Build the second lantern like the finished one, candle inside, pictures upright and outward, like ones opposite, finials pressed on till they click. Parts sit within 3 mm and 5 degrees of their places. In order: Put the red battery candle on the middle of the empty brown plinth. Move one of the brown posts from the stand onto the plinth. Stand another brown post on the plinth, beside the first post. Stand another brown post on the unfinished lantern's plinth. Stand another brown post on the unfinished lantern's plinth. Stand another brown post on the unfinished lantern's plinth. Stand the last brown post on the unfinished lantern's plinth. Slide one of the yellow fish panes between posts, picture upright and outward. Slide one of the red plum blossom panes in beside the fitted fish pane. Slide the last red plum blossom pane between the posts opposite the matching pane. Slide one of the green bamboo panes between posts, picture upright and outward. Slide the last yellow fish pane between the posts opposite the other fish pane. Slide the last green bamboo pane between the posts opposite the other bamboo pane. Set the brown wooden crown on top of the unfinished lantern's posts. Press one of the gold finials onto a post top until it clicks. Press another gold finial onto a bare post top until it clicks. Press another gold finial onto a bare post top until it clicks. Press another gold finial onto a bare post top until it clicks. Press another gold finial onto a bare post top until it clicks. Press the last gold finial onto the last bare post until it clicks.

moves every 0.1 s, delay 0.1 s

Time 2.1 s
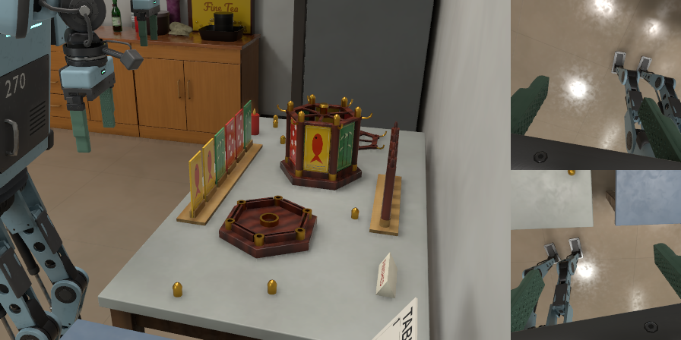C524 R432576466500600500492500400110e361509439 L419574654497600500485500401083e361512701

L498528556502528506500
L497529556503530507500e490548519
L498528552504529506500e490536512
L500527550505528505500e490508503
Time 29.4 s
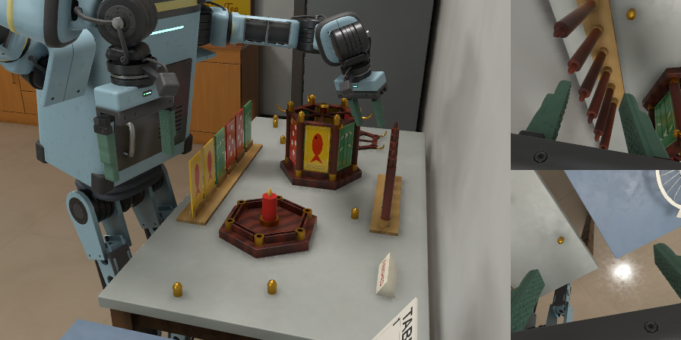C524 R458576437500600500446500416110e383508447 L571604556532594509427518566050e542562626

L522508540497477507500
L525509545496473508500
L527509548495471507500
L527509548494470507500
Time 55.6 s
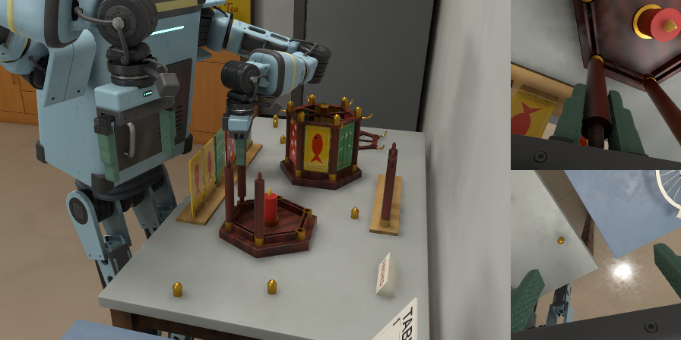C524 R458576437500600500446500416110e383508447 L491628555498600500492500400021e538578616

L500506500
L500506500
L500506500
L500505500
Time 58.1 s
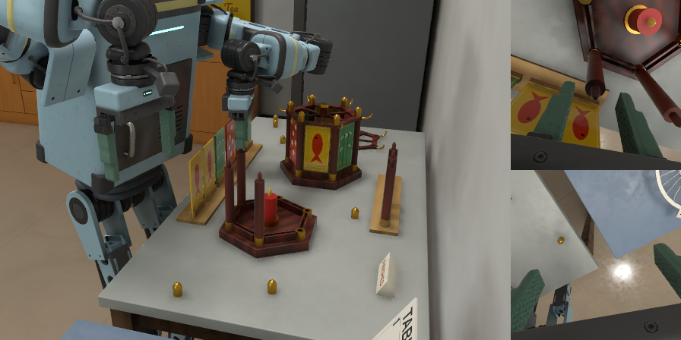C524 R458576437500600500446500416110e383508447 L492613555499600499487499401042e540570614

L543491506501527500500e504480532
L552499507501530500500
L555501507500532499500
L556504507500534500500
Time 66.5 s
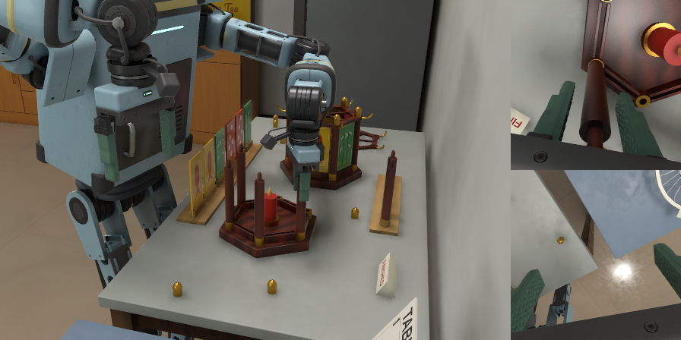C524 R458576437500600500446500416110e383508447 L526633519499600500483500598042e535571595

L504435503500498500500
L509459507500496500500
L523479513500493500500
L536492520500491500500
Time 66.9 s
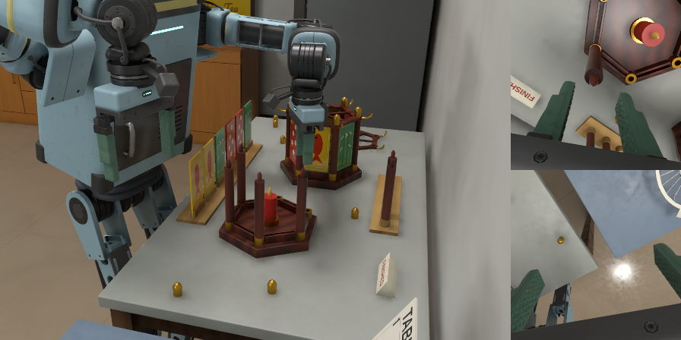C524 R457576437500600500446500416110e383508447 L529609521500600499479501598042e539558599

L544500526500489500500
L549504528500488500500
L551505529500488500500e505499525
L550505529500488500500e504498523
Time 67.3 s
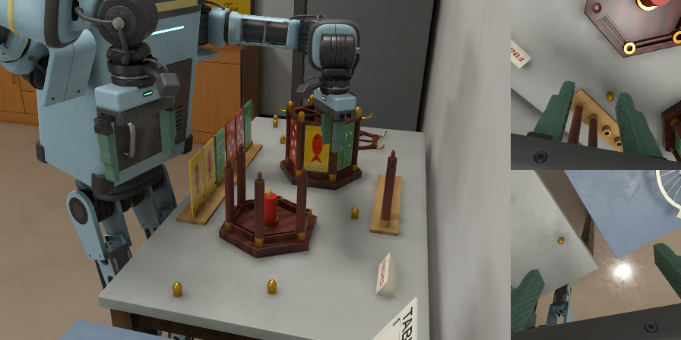C524 R458576437500600500446500416110e383508447 L546609531500600500464500593042e541559608

L551505529500488500500e502499519
L551506529500488500500e501501515
L550505529500488499500e501500511
L546508527500488500500e501501507
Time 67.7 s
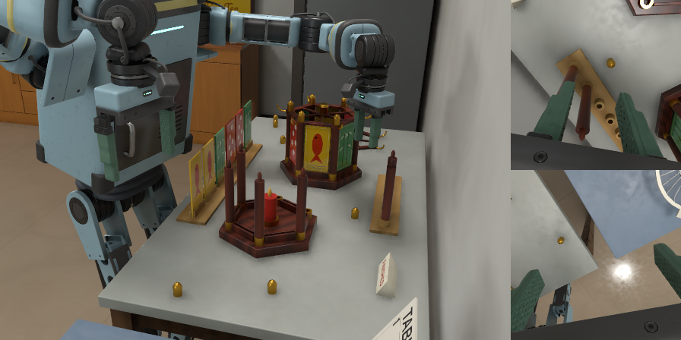C524 R458576437500600500446500416110e382508447 L568611544499600500448500585042e542558616

L537511521500491500500
L526512514500494499500
L514508507500497499500
hold
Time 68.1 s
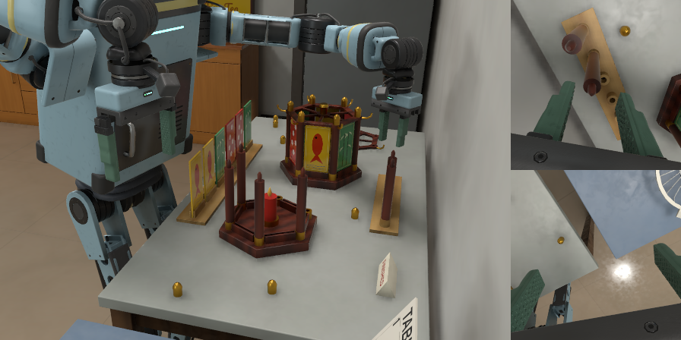C524 R458576437500600500446500416110e383508447 L585615554500600500437500577042e542560618

hold
hold
L500518499
L500535499
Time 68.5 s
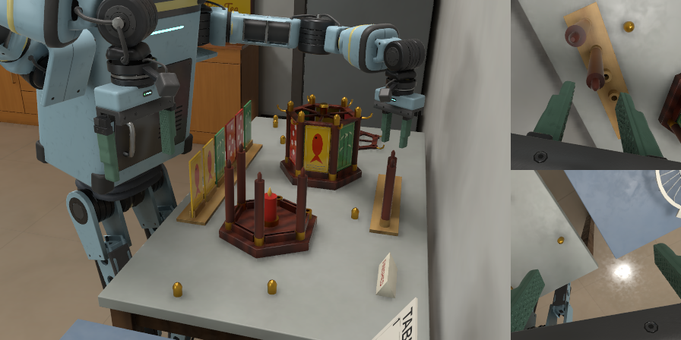C524 R458576437500600500446500416110e383508447 L586616554500600499436501577042e542561617

L500540499
L501534499
L500529500
L499523500
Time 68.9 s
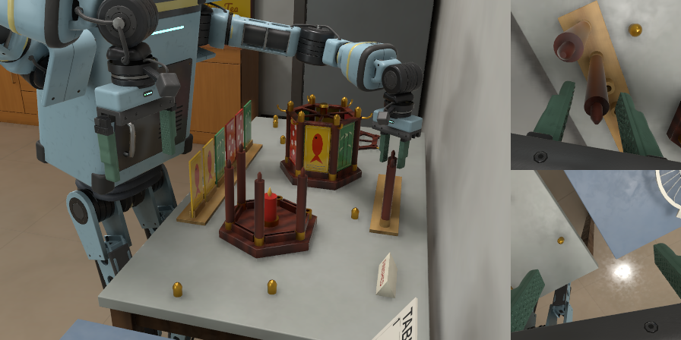C524 R458576437500600500446500416110e383508447 L586631554500600500436500577042e541567616

L500512500
L500504500
hold
hold
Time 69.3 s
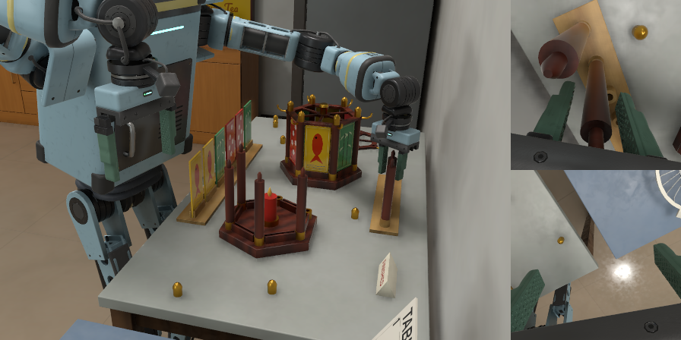C524 R458576437500600500446500416110e383508447 L586637554500600500436500577042e540570615

L500500500500500500460
L500500500500500500460
L500500500500500500463
hold
hold
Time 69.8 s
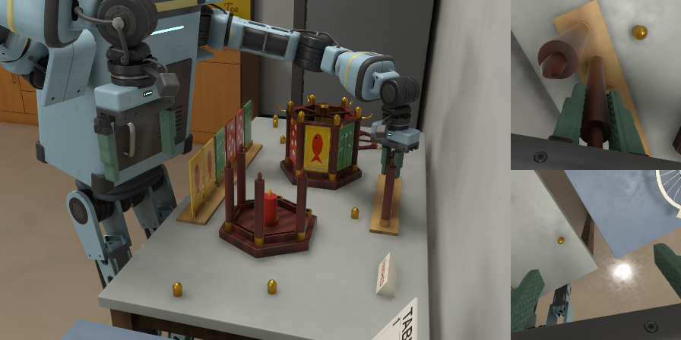C524 R458576437500600500446500416110e383508447 L586637554500600500436500577021e540570615

hold
L500480500
L497461501e504479508
L487459502e504478515
L473473503
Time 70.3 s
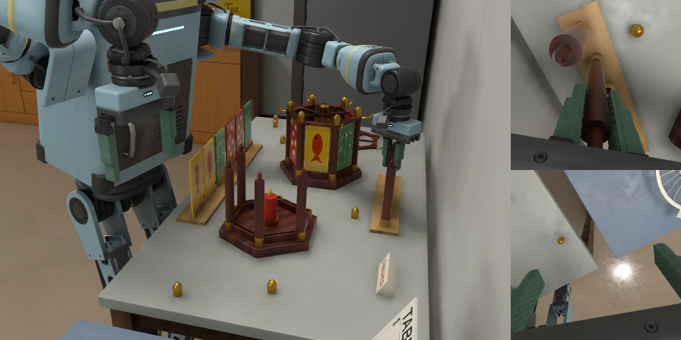C524 R458576437500600500446500416110e383508447 L585629554500600500436501577021e541566617

L457488505
L444496506
L436502507
L434503507500500500500e498503521
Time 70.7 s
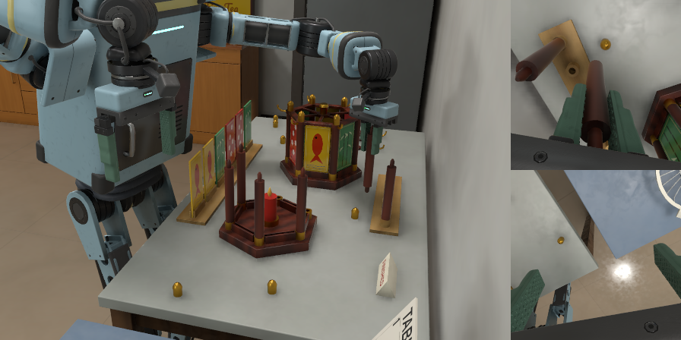C524 R458576437500600500446500416110e383508447 L568622556501600499436501577021e541564628

L434503507e498501515
L434503507
L434503507
L436505506
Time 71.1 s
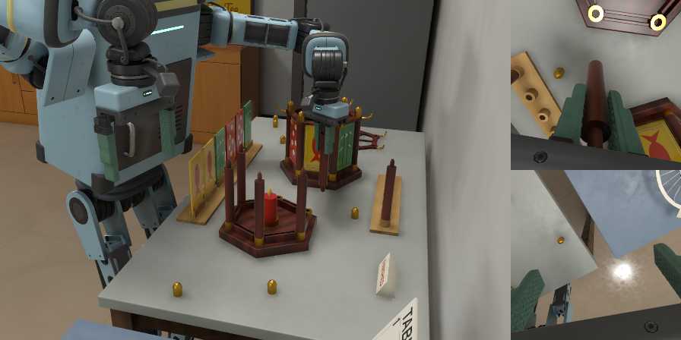C524 R458576437500600500446500416110e383508447 L539622558501600499436501577021e540565636

L447507505
L461509504
L479507501
L493503500
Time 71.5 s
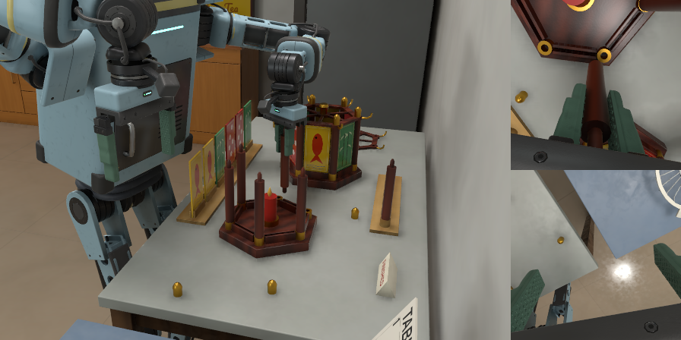C524 R458576437500600500446500416110e383508447 L516625561500600499436501577021e540569634

hold
hold
L500501500
L500503500
L500505500501499501500
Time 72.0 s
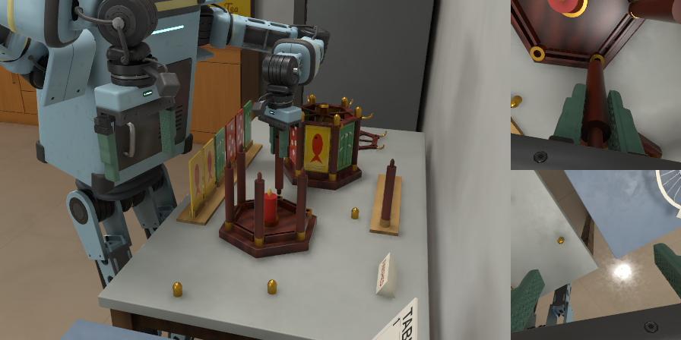C524 R458576437500600500446500416110e383508447 L515626561500600499436500577021e540569634

L500506500
L500506500
L500506500
L499506500
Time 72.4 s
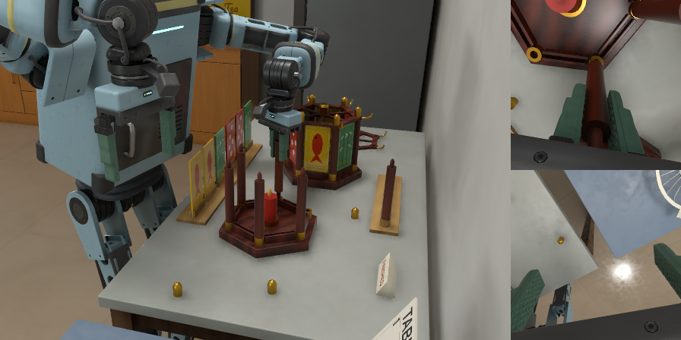C524 R458576437500600500446500416110e383508447 L515628561499600500436499576021e540571633

L499506500
L500506500
L501505500
L500505500
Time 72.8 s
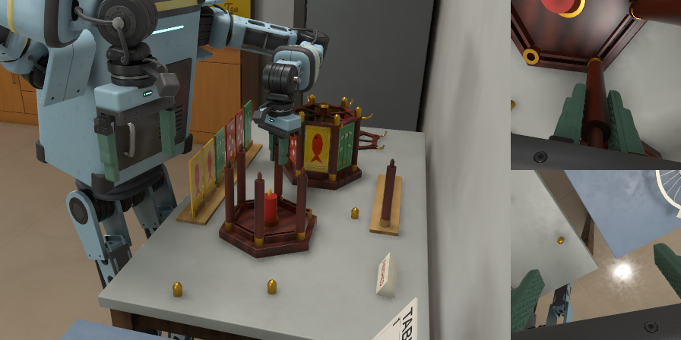C524 R458576437500600500446500416110e383508447 L514631561499600500436499576021e539572633

L500505500
L500504500
hold
L500501500
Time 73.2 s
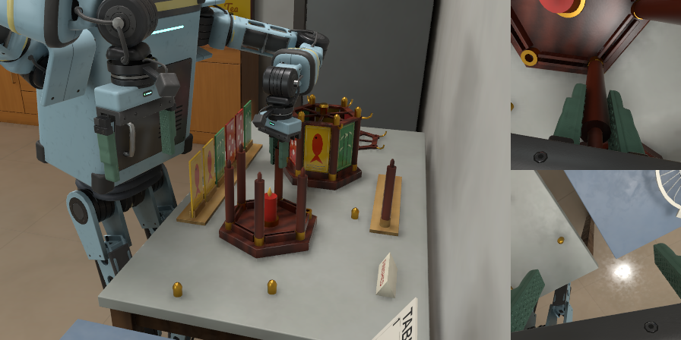C524 R458576437500600500446500416110e383508447 L514633561499600500436499576021e539573633

hold
hold
L500501500500500500521
hold
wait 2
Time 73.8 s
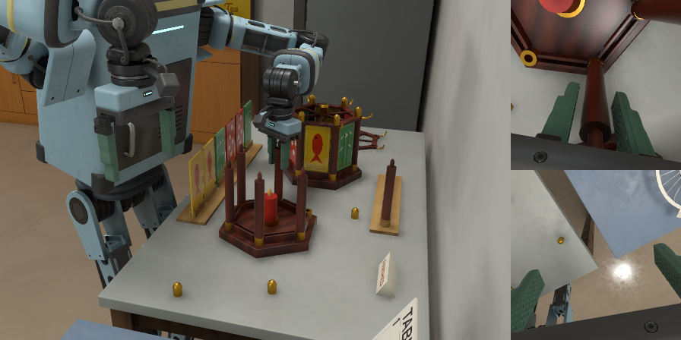C524 R458576437500600500446500416110e383508447 L514633561499600500436499576041e539573633

hold
hold
hold
L500465500e505480499
L500433500e507464498
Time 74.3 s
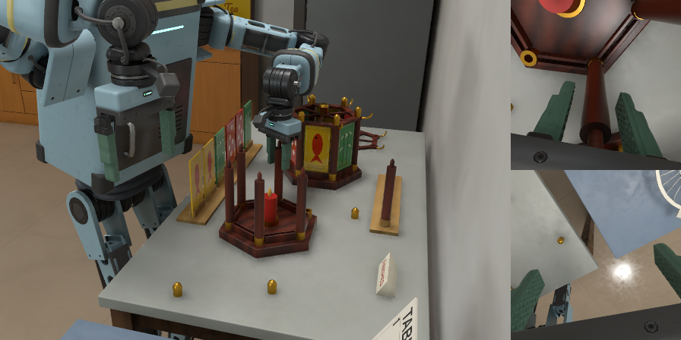C524 R458576437500600500446500416110e383508447 L514633561499600500436499576042e539573633

L505435499e505467498
L512458497e503479499
L526480493e502489499
L540492488
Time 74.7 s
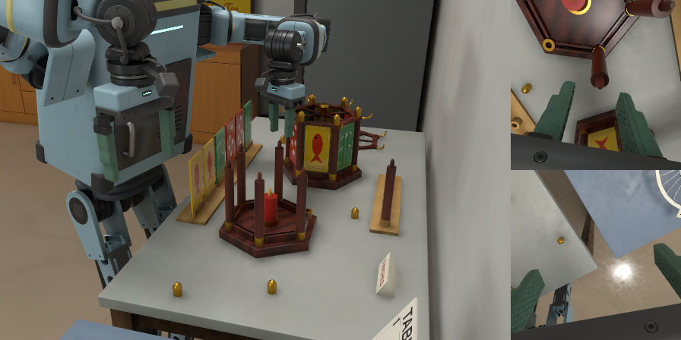C524 R457576437500600500446500416110e383508447 L517610560499600500435499576042e541561633

L549500485
L554503483
L556505482
L557505482
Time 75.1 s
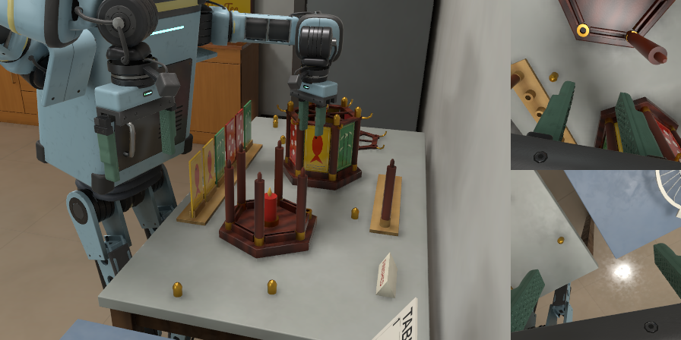C524 R458576437500600500446500416110e383508447 L537609554499600501435499576042e542560630

L557505482e501497478
L557505482e500496474
L555505482e498498469
L551506483e497499466
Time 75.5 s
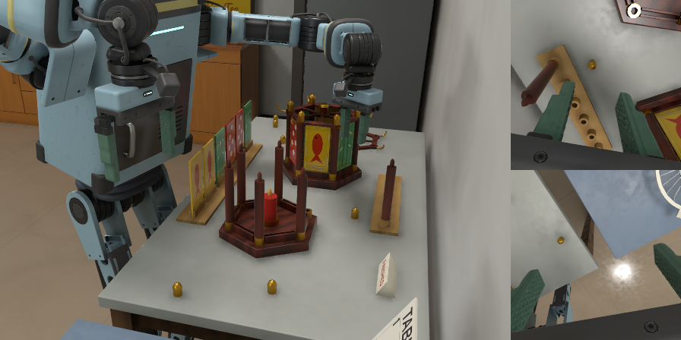C524 R458576437500600500446500416110e383509447 L562611547499600501435499576042e542559621

L542510486e496500468
L531514490e495503474
L517508494
L506504498
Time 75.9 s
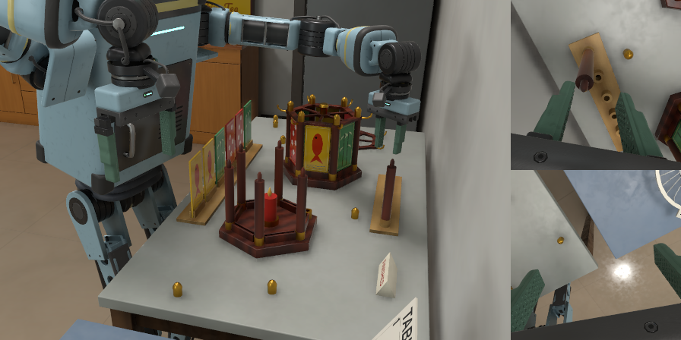C524 R458576437500600500446500416110e383509447 L580615542499600501435499576042e541559607

L501501500
hold
L500502499
L501516499
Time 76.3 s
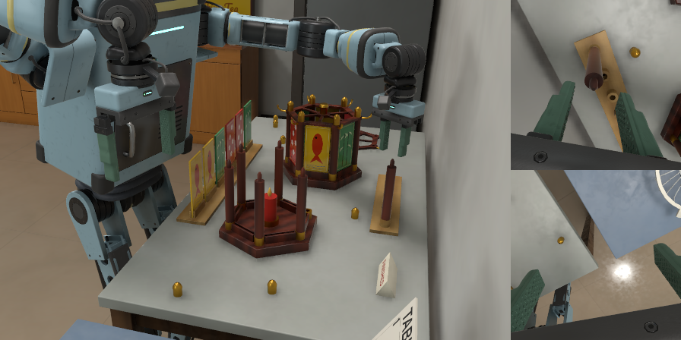C524 R458576437500600500446500416110e383508447 L582616541500600500435500576042e540560605

L501532499500501500500
L501538499
L501535499
L500529500
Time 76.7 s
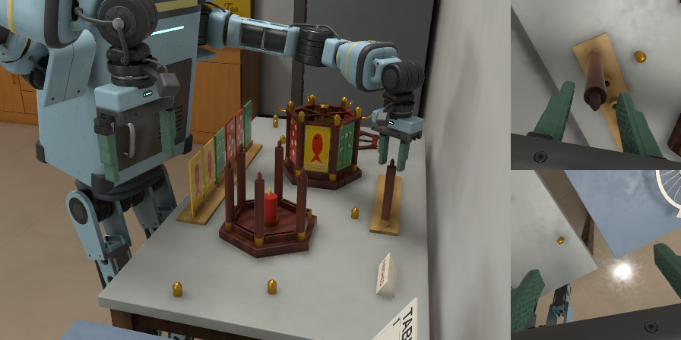C524 R458576437500600500446500416110e383509447 L582627541500600500436499577042e539565604

L500523499
L500514499
L500505500
hold
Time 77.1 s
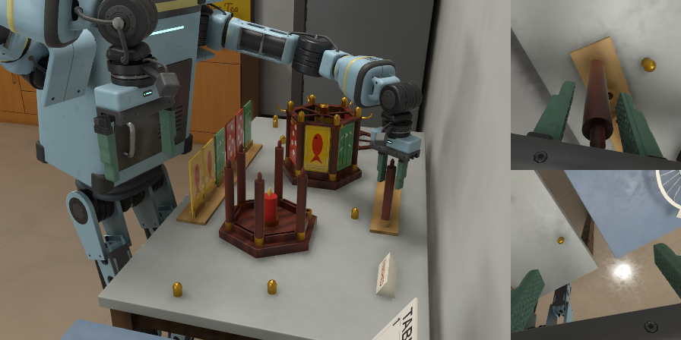C524 R458576437500600500446500416110e383508447 L582637541500600500436500577042e538570602

hold
L500500500500500500460
L500500500500500500460
L500500500500500500468
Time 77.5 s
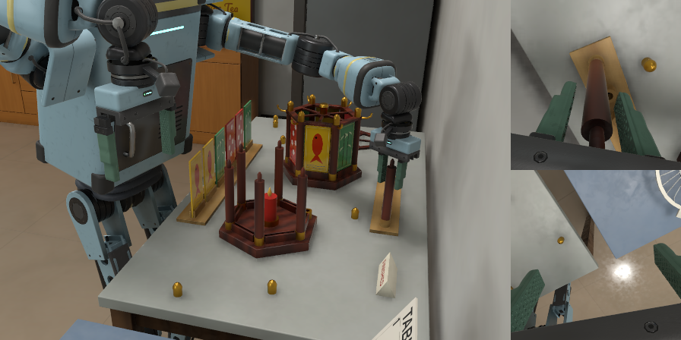C524 R458576437500600500446500416110e383508447 L582637541500600500436500577025e538570602

hold
hold
hold
L500479500
L498460500
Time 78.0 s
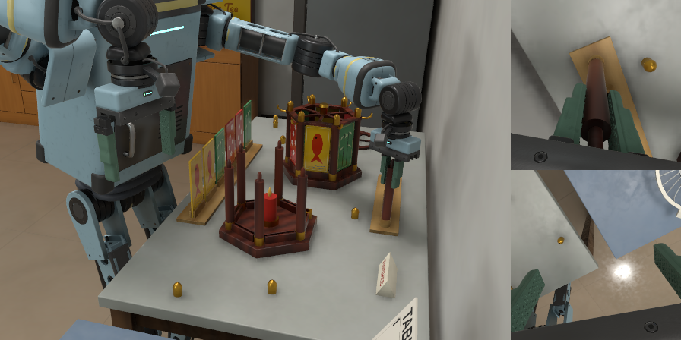C524 R458576437500600500446500416110e383509447 L582634541500600501436500577021e538569603

L490457501e506478514
L478469502500500500500e506484518
L464482502e505493524
L450493503e504501526
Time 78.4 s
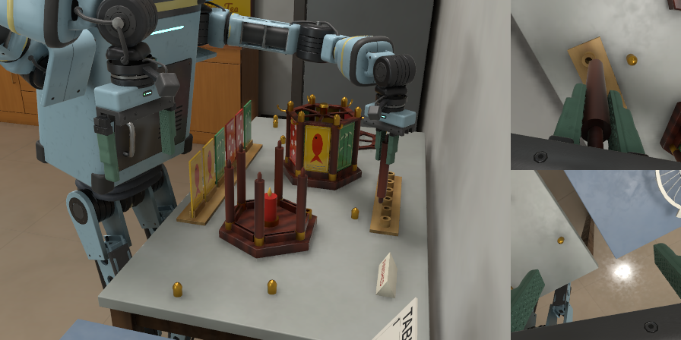C524 R458576437500600500446500416110e383508447 L576620541501600500436501577021e540563608

L441500504e502504524
L437500504e501504518
L437501504500500500500e500505512
L440505504e500507506
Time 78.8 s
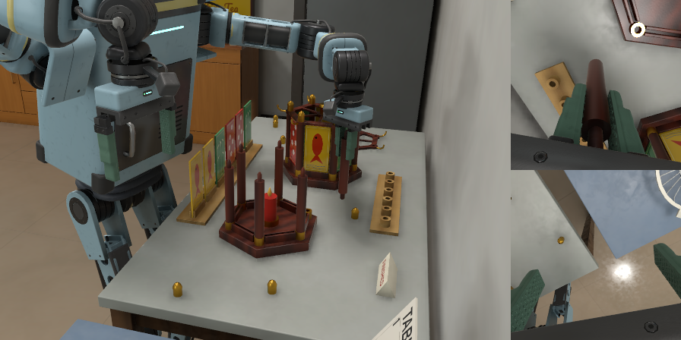C524 R458576437500600500446500416110e383508447 L550619542501600500436501577021e541563618

L454512502e499509501
L471519501e498511499
L486515500
hold
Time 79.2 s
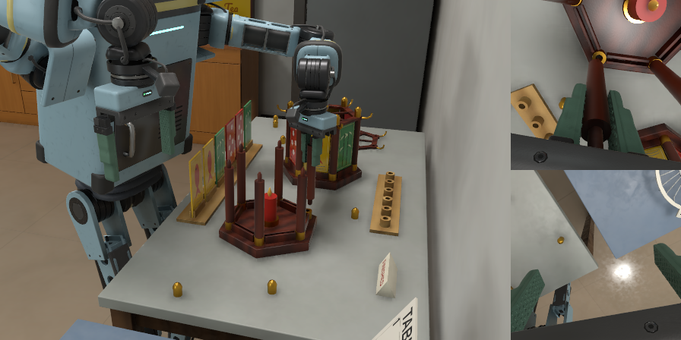C524 R458576437500600500446500416110e383508447 L533625543501600500436500577021e541567620

hold
hold
L499501500
L500503500
L500505500500500501500
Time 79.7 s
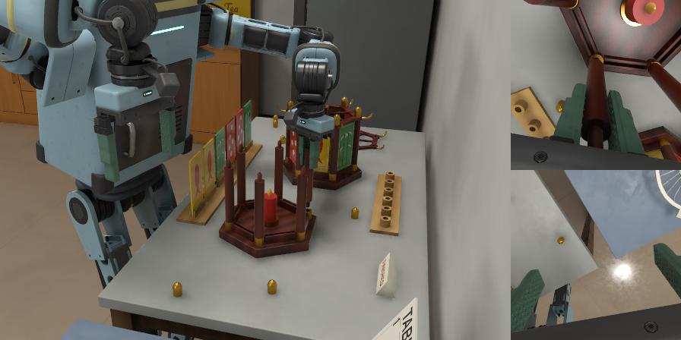C524 R458576437500600500446500416110e383508447 L532626543500600500436500577021e541568620

L501506500
L500506500
L500506500
L500506500
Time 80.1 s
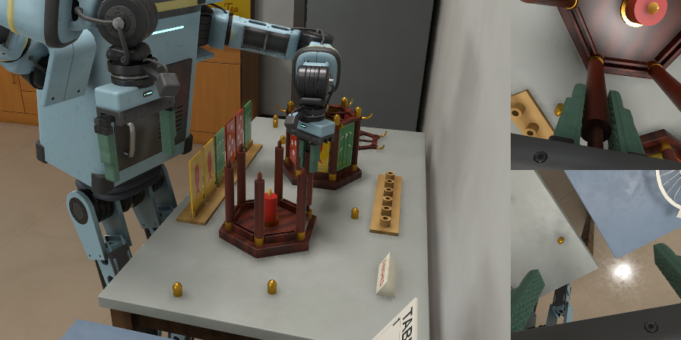C524 R458576437500600500446500416110e383508447 L532628543499600500436500577021e541569620

L500506500
L500506500
L500505500
L500505499
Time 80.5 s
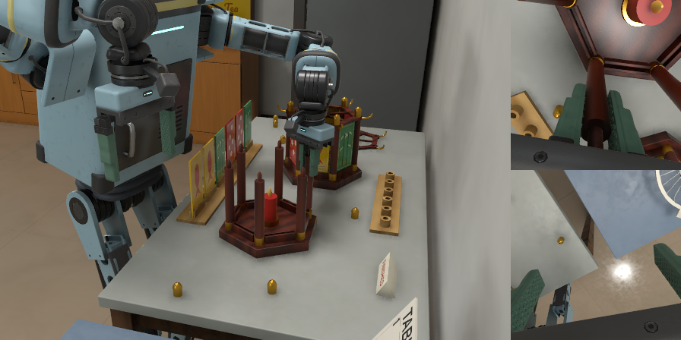C524 R458576437500600500446500416110e383508447 L532631544500600500436500577021e540571620

L500506499
L499506499
L499505500
hold
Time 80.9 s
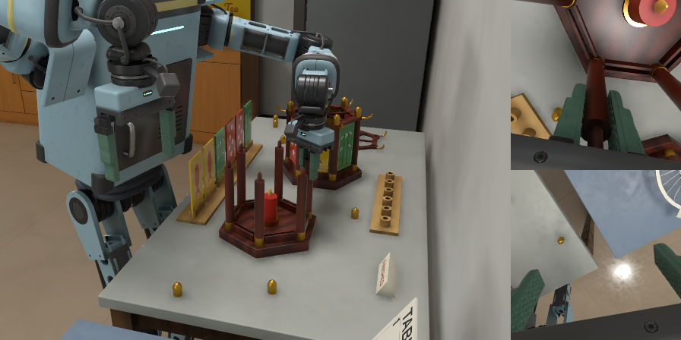C524 R458576437500600500446500416110e383508447 L532633544500600500436500577021e540572619

L500502500
hold
hold
L500500500
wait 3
L500500500500500500515
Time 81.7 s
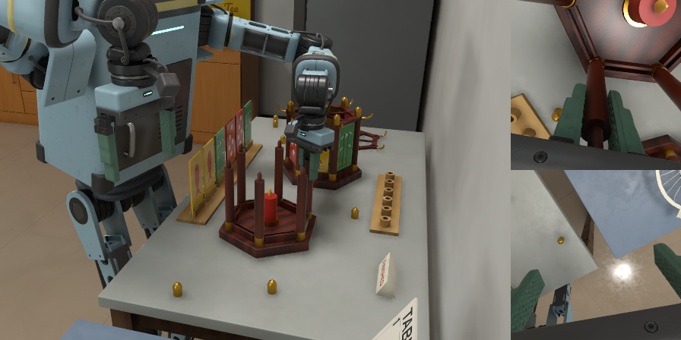C524 R458576437500600500446500416110e383508447 L532633544500600500436500577021e540572620

hold
hold
hold
hold
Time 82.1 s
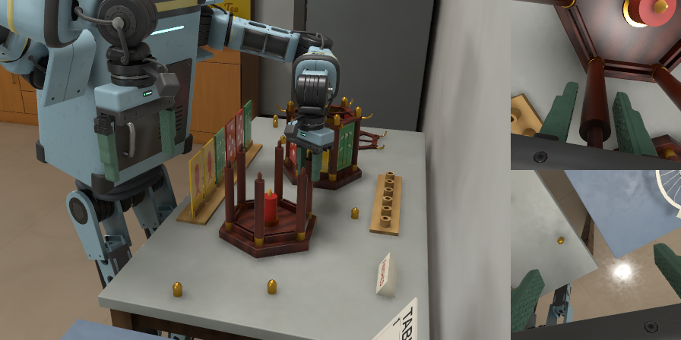C524 R458576437500600500446500416110e383508447 L532633544500600500436500577036e540572620

hold
L500466500
L499435501500499501500
L500436507500498500500
L500458517501496500500
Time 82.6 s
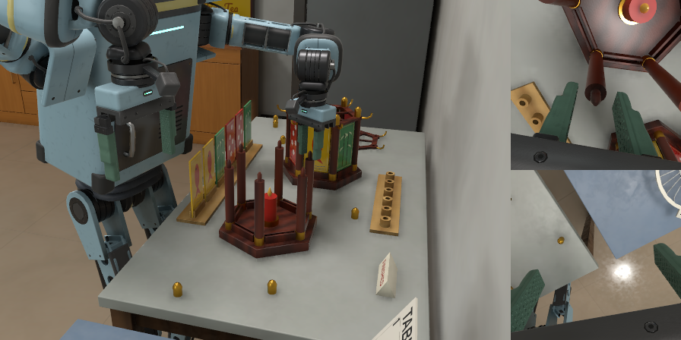C524 R458576437500600500446500416110e383508447 L532613545499600500435500576036e542563621

L503480534500493500500
L505496548500491500500e498495549
L505505549500492500500e495497550
L504505540500494500500
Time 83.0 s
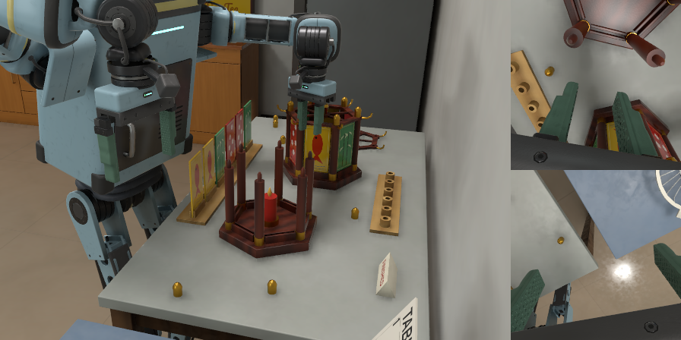C524 R458576437500600500446500416110e383508447 L534609560500600500428500569036e541561633

L501503522
hold
L500500499
hold
